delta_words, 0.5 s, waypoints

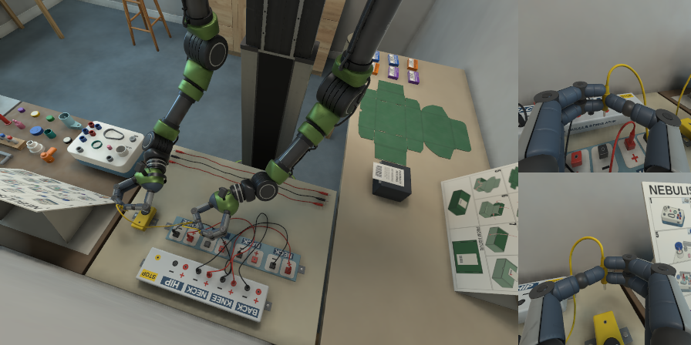R -358 660 267, -53 2 -85, -85 -6 52, 0, tips 0 -9 126, 12 8 130, -12 8 129. L -124 660 198, -53 2 -85, -85 6 53, 0, tips 0 9 126, 12 -7 130, -12 -8 130. Base. Camera 810, 5 85 52, 100 -6 0

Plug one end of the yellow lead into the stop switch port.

R down 41 tipaway 0t500514491i500483487m500484488 L down 41t500484488i500515490m500515490 B500500500
